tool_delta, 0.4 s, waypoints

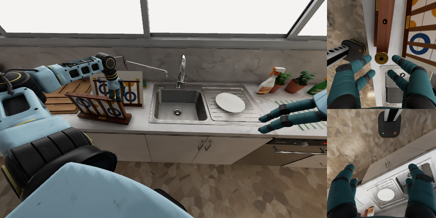R 306 228 118, 0 100 0, -85 0 52, 112, tips 19 -66 131, 19 66 131, -19 66 131, -19 -66 131. L -270 462 504, 0 100 0, 9 0 100, 42, tips 19 30 131, 19 -29 131, -19 -22 130, -19 22 129. Base. Head 32 49. Camera 1631, 0 75 66, 100 0 0

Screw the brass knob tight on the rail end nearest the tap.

R500500500500500500500i500500500m500500500 L507514496500500403499t500499500i500500500m500494501r500506501
